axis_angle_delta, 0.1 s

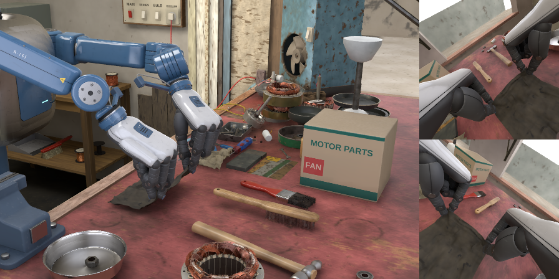R 787 -427 942, 0 11 -99, 100 5 0, 0, tips 19 56 177, 23 75 179, 9 64 89, -14 61 79, -31 59 72. L 811 -260 944, -6 -13 -99, -90 43 0, 0, tips 21 -57 177, 23 -76 179, 9 -64 89, -15 -61 79, -31 -60 72. Camera 1200 -1400 1452, -27 90 -34, 96 28 0

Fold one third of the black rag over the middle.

right position: -0.2 -0.1 -0.1; rotation: -0.14 -0.99 0.00 2.2; thumb: 0.4 2.2 -0.8; index: 0.4 -2.3 -0.9; middle: 0.0 0.0 0.0; ring: 0.0 0.0 0.0; little: 0.1 0.0 0.1
left position: -0.3 0.0 -0.1; rotation: -0.14 -0.99 0.00 2.2; gripper: 0.0; thumb: 0.2 -2.2 -0.8; index: 0.4 2.3 -0.9; middle: 0.0 0.0 0.0; ring: 0.0 0.0 0.0; little: 0.1 0.0 0.0
